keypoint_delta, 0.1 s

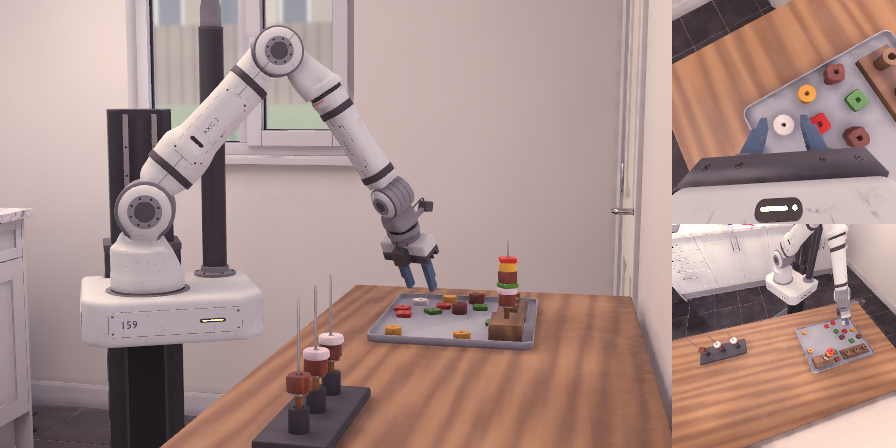R 182 381 2038, 30 87 39, 79 0 -62, 46. Base. Camera 432, 0 12 99, 100 0 0

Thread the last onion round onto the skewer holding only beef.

R500521502503500496496500502 B500500500
